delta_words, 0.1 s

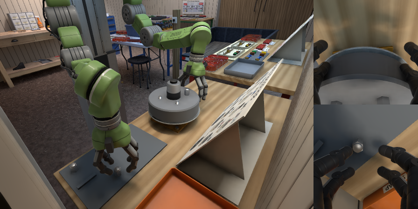R -125 392 317, 1 100 0, 99 -1 12, 37, tips 18 -26 147, 18 26 147, -18 26 147, -18 -26 146. L 136 374 688, -13 99 -10, 66 1 -75, 110, tips 19 63 147, 18 -63 146, -18 -65 146, -18 64 146. Base. Camera 450, -3 53 85, 100 5 0

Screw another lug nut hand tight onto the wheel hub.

R left 13 down 7 near 4 tipnear 1 cw 3 open 1t500500500i500500500m500500500r500500500 L left 2 near 1 cw 1 open 1t500500500i500500500m500504501r500497500 B500500500
